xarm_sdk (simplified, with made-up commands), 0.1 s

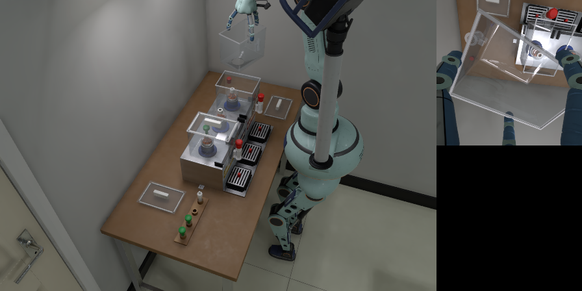R 378 -234 1226, -1 -2 -100, 38 93 -2, 138, tips 0 -76 149, 67 39 147, -67 38 148. Base. Camera -76 1237 2078, 26 -64 -72, -93 -36 -2
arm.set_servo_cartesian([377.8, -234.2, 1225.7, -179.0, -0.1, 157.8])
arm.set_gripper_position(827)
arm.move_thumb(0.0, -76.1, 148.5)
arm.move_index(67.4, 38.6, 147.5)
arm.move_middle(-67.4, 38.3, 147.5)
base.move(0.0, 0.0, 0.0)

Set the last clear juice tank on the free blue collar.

arm.set_servo_cartesian([373.9, -196.4, 1229.3, -179.5, -0.1, 148.8])
arm.set_gripper_position(737)
arm.move_thumb(0.0, -62.6, 151.6)
arm.move_index(41.2, 27.2, 152.5)
arm.move_middle(-40.4, 28.0, 152.6)
base.move(-0.2, 0.1, 0.0)
